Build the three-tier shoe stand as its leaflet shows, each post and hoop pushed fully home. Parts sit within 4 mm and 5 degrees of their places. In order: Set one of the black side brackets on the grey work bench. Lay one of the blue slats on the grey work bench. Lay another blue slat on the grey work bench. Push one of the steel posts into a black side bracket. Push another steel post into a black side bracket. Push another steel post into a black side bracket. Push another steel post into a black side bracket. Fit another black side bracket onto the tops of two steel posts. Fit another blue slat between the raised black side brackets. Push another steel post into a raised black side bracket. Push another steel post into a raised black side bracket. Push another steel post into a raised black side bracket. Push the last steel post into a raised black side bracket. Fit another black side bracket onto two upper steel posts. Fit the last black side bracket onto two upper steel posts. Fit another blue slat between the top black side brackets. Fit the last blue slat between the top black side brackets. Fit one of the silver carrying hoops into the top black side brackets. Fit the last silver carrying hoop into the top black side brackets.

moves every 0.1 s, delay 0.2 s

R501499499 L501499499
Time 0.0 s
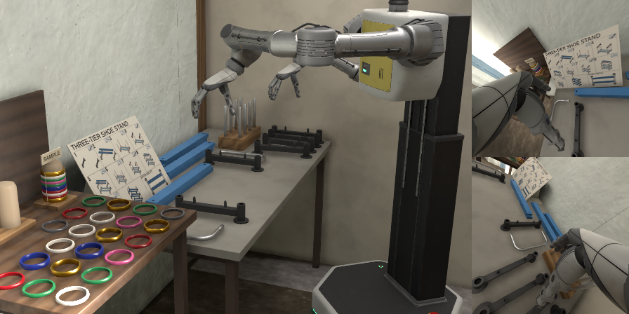C519 R558644900500600500404500472104t509490633i525612635m507613635r489613631e656623879 L485619721500600500596500528104t509510633i525388635m506387635r489387631e558557655

hold
Rr500489501
Rr499455493
Ri501500500r499437468
Rr500448443
Rr500477450
Rr501496474
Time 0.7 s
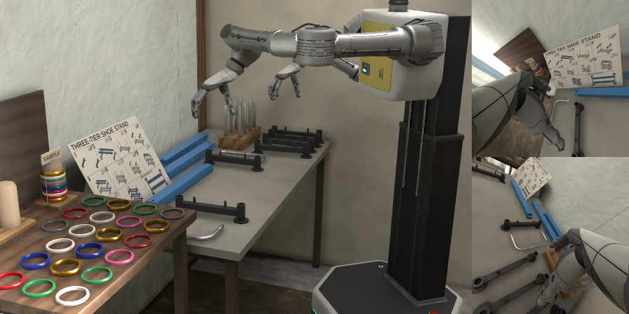C519 R558644900500600500404500472104t509490633i525612635m507613635r488555611e656623879 L485619721500600500596500528104t509510633i525388635m506387635r489387631e558557655

Rr501500493
Rt500502501i500499500r501500498
R496500496500499500500t501506501i500496501m500496500
R487501490500497500500t501509501i500493500m500493500
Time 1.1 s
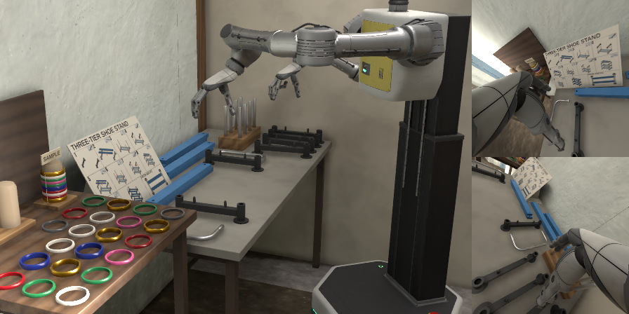C519 R558644900500600500404500472104t509490633i526612635m507613635r489543572e656623879 L485619721500600500596500528104t509510633i525388635m506387635r489387631e558557655

R477507483500494500500t502510500i500491500m500490500
R470515478500491501500i500490500m500490500
R466521476500488501500i500490500m500489500
R465524474500486500500t500502499i500490500m500489500e466512502
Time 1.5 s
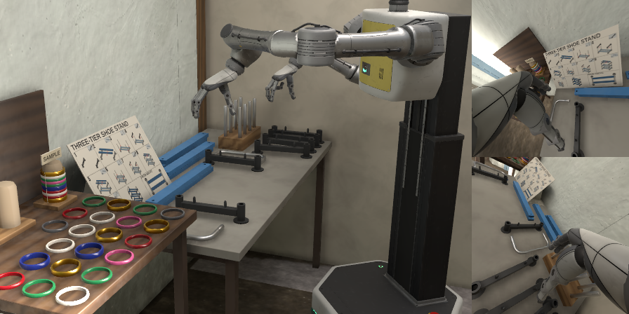C519 R550646895501600500406500466086t510501636i526602635m506604635r489543571e649625880 L485619721500600500596500528104t509510633i525388635m506387635r489387631e558557655

R465525473501485500500t501505500i500490500m500489500e463511502
R465525473501484501500t501509500i500489500m500489500e463510501
R466524472500483501500t502510500i500489500m500489500e462508501
R466523470500482501500t502511500i500495500m500495500e460507500
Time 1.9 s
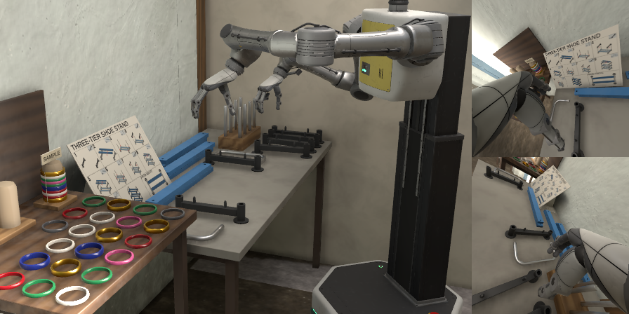C519 R535658884501600500415501447068t511506634i526589636m506590635r489543571e634629881 L485619721500600500596500528104t509510633i525388635m506387635r489387631e558557655

R467522468500482501500t502511500i500495500m500495500
R468521467500482501500t499500500i500498500m500499500
R470519464500483501500t500508499i499492499m500492499r500500498
R471516461500484501500t500501500i500499500m500498500r500501500
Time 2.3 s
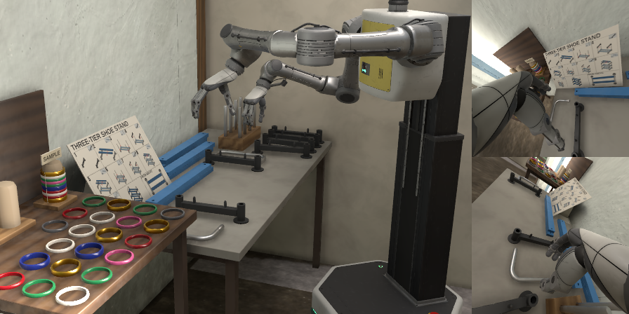C519 R518670869501600500435501424046t513519634i526580636m506581635r489543571e617632881 L485619721500600500596500528104t509510633i525388635m506387635r489387631e558557655

R474515459500485501500t501504500r500500501
R476513460500486501500t500508499i500498499m500497499r500500501e463508485
R480512463500489500500t500502500i500501500m500501500
R483511468500492500500
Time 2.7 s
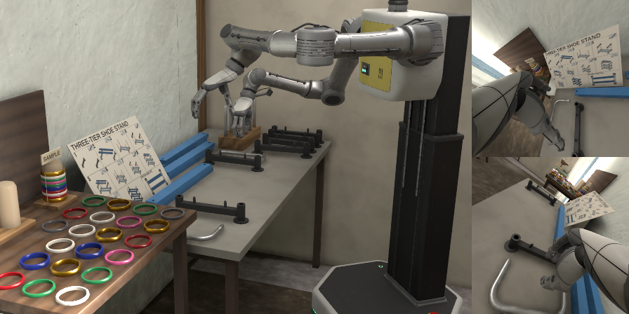C519 R507676854500600500452501412041t514521634i525578635m506578635r489544571e601634877 L485619721500600500596500528104t509510633i525388635m506387635r489387631e558557655

R488511477500494501500
R493511485499496501500
R496508492499498501500
R499504496 L502499500
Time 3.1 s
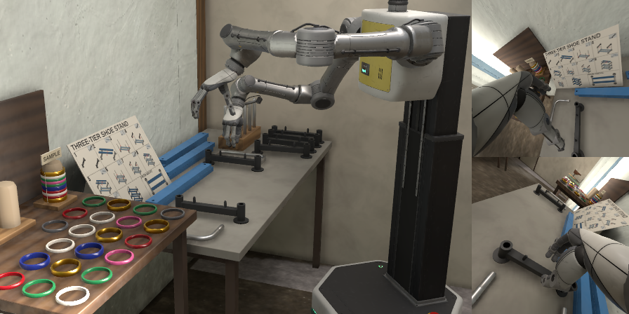C519 R500682842500600501463501407039t514523634i525578635m506578635r489543571e593636872 L485619721500600500596500528104t509510633i525388635m506387635r489387631e558557655

hold
hold
hold
hold
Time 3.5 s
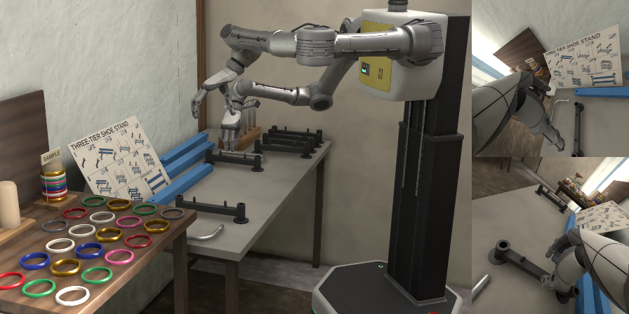C519 R500684841500600500464500407040t514523634i525578635m506578635r489543571e592637871 L485619721500600500596500528104t509510633i525388635m506387635r489387631e558557655

hold
R502497499
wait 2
R501501500
R501509500
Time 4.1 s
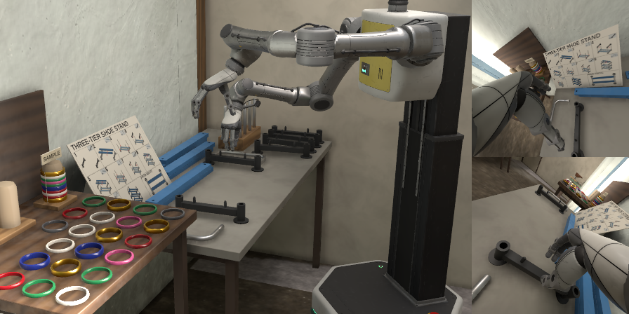C519 R500683841500600500464500407040t514523634i525578635m506578635r489543571e592637871 L485619721500600500596500528104t509510633i525388635m506387635r489387631e558557655

R501518499501499500500
R501523499
R501523500
R501519500
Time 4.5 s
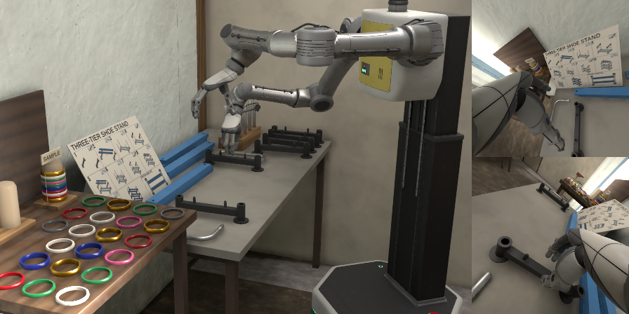C519 R500690841500600500465500406040t514523634i525578635m506578635r489543571e592638869 L485619721500600500596500528104t509510633i525388635m506387635r489387631e558557655

R500514499
R501507499
hold
hold
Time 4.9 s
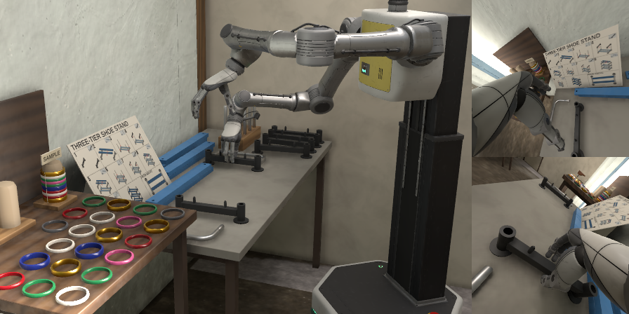C519 R500697841500600500465501406040t514523634i525578635m506578635r489543571e592639867 L485619721500600500596500528104t509510633i525388635m506387635r489387631e558557655

Rt500501500i500498500m500499500
Rt501504500i500495500m500495500
Ri500495500
Rt501504500i500495500m500495500
Rt500503500i500495500m500495500
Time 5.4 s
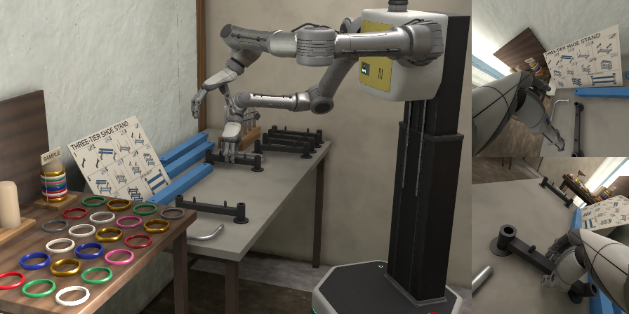C519 R500697841500600501465501406033t515526634i525574635m506575635r489543571e592639867 L485619721500600500596500528104t509510633i525388635m506387635r489387631e558557655

Rt500503500i500495500m500495500
Rt500503500i500495500m500495500
Rt501503500i500495500m500495500
Rt501504500i500494500m500495500
